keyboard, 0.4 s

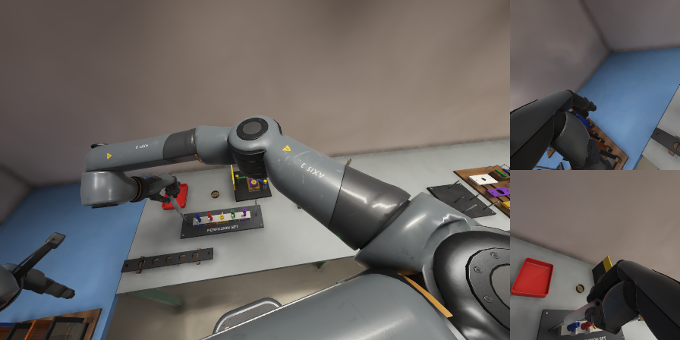R -289 494 328, 6 100 3, 37 -5 93, 7, tips 16 33 123, 24 56 125, 6 57 124, -14 43 56. L -467 460 67, -1 100 0, 97 1 -23, 96, tips 17 13 122, 29 -106 123, 6 -107 125, -18 -107 121. Base. Head -17 48. Camera 723, 0 74 67, 100 0 0

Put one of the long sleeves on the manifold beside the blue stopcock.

R> d1 f48 x7
